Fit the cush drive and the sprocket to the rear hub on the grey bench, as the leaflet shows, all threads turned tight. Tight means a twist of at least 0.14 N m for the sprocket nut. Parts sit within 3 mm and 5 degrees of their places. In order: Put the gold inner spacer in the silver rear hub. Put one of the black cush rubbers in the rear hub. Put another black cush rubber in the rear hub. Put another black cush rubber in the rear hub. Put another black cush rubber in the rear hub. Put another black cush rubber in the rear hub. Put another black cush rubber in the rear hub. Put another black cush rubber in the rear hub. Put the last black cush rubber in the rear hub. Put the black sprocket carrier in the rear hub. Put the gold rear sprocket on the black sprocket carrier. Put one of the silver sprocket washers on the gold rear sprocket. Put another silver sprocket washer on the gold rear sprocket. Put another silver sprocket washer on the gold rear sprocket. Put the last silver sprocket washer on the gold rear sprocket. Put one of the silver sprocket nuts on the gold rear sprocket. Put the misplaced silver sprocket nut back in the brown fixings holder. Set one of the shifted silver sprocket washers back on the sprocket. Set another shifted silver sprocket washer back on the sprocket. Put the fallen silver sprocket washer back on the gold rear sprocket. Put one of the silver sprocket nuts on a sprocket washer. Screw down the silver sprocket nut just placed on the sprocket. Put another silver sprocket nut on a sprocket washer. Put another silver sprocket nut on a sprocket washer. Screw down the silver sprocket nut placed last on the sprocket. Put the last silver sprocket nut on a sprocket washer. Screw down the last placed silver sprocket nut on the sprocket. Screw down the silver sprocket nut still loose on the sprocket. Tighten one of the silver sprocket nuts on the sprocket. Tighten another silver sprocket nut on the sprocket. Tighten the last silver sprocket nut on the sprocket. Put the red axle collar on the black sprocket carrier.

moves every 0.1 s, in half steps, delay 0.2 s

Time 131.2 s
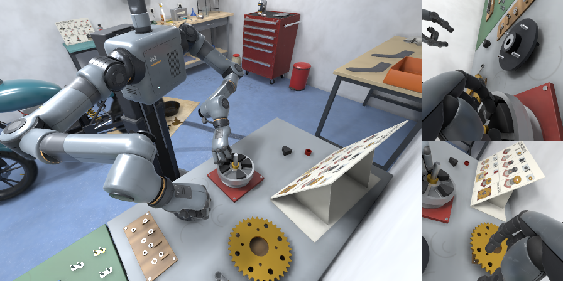C541 R479622316500600500597500523021t517521624i526572625m506544575r487540566e375577344 L504647384537591480529509595012t517474608i526436609m506456568r487459561e516607503

Lt500503500i500497500
Lt500504500i500495500
Li500494500m500500503r500501503
Lm500500505r500501504
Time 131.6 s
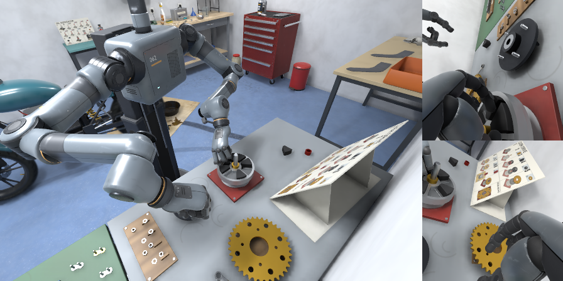C541 R479622316500600500597500523021t517521624i526572625m506544575r487540566e375577344 L504647384537591480529509595016t517477608i526434609m506456568r487459561e516607503

Lm500500505r500501505
Lm500500504
Lr500500502
hold
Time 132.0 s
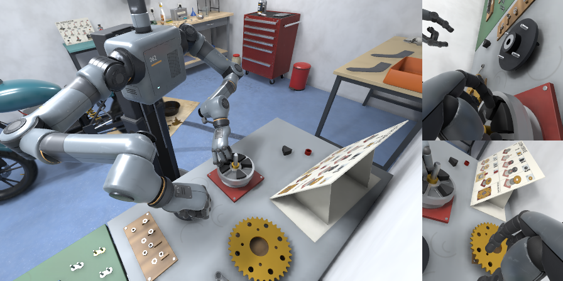C541 R479622316500600500597500523021t517521624i526572625m506544575r487540566e375577344 L504647384537591480529509595021t517480608i526429609m506456573r487460564e516607503

hold
R506478507t500497500i500503500 L500476500
R514460515t500494500i500505500 L501448502
R535472538t500495500 L501422502
R558498563500502500500 L503408505
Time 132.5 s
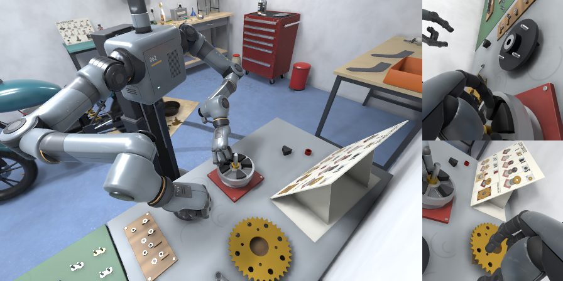C541 R479621316500600500597500523021t517521624i526572625m506544575r487540566e375577344 L504645384537591480529509595021t517480608i526428609m506456575r487460566e516606503

R571514574 L517412525501496504500
R573522574501502498500 L533430547502490508500
R572526576 L549460568503486510500
R573528580 L556484580503484510500
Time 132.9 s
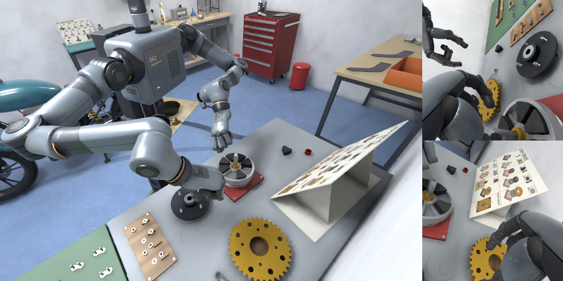C541 R490619328500600500598500522028t517516624i526577625m506544575r487540566e381576341 L505627387537591480528510595021t517480608i526428609m506456575r487460566e521599503

R572526578499502498500 L558498586503484512500
R572526576 L560500586503484512500
R572528576 L560502586503482512500e487464590
R571528574 L559502584503482510500
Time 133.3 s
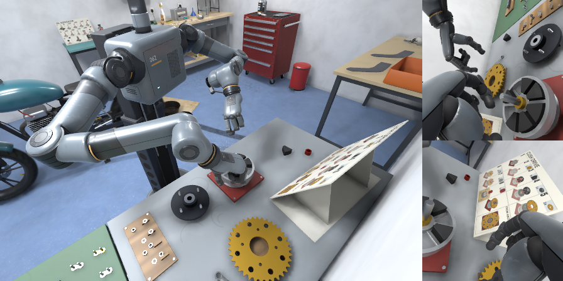C541 R506624344501600501598499521028t517516624i526577625m506544575r487540566e393583339 L516622403531594485517510598021t517480608i526428609m506456575r487460566e522594521

R571526574501502498500 L559500584503484510500
R572526576 L560500587501482512500
R569526575499502498500 L560502586501482512500
R569526575 L560502586503484512500
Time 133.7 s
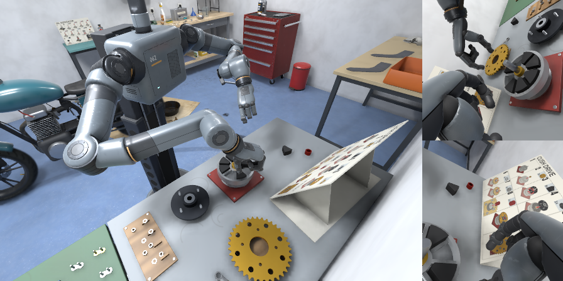C541 R522630361501600501598499520028t517516624i526577625m506544575r487540566e410593342 L529622422525596490503509600021t517480608i526428609m506456575r487460566e518586540

R571526574499502498500 L560500586503484512500
R571526574 L560500586503482510500
R569526575 L560502586503482510500
R569526575501502498500 L560502586503482512500
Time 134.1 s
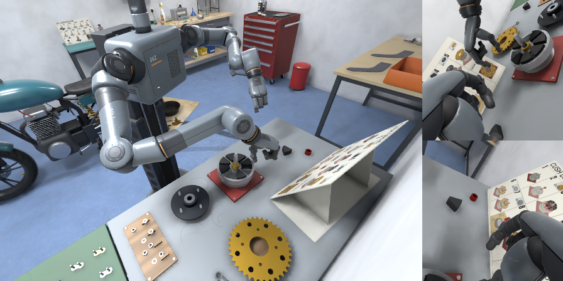C541 R537636377501600501598498519028t517516624i526577625m506544575r487540566e427601349 L542622442518598494490508599021t517480608i526428609m506456575r487460566e511573556

R571528574 L558502586503484512500
R571528574 L560500587503484512500
R571526572499502498500 L560500587503482512500
R568528571 L558502586503482512500
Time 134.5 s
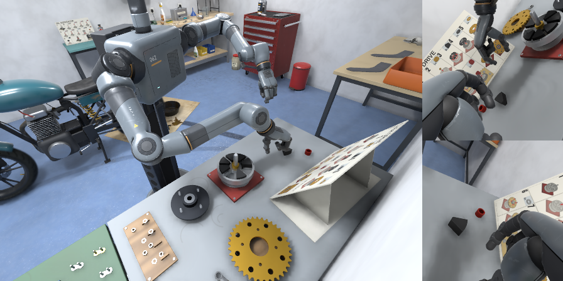C541 R553642394502600501598498518028t517516624i526577625m506544575r487540566e444604360 L555622461510599497476505597021t517480608i526428609m506456575r487460566e504558563

R563536566501502498500 L554502581503484510500
R554544556 L547500568502486508500
R533546533 L527500540
R513542511 L507500513
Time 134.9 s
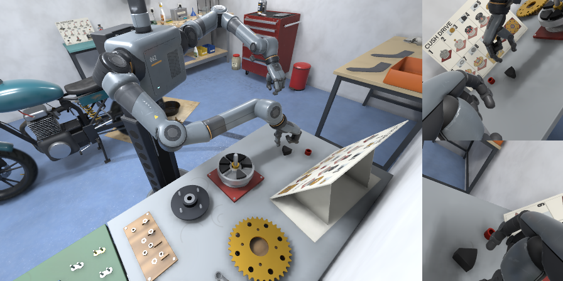C541 R570650412502600501599498517028t517516624i526577625m506544575r487540566e461603378 L568622481502600499463502593021t517480608i526428609m506456575r487460566e499550565

R501528498
R499510496
hold
hold
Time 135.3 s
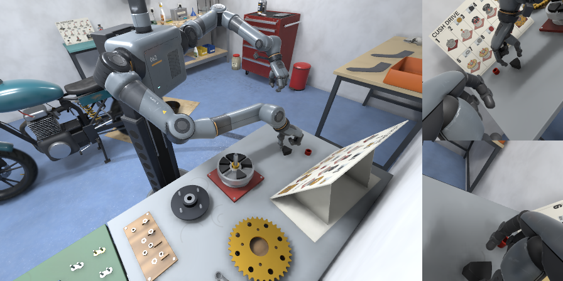C541 R573657415503600501599497517028t517516624i526577625m506544575r487540566e462604382 L571622485501600499461501592021t517480608i526428609m506456575r487460566e499550565

L501500502501500502500
L500500500
R498506499t500502500i500497500
R497516497
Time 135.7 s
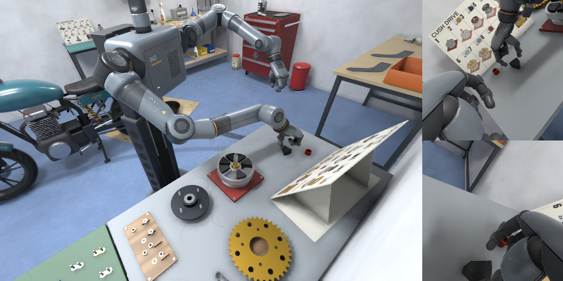C541 R573657415503600502599497517028t517516624i526577625m506544575r487540566e462604382 L571622485500600500461500592021t517480608i526428609m506456575r487460566e499550565

R498522499t500502500
R498524501
R500518500
R499508498
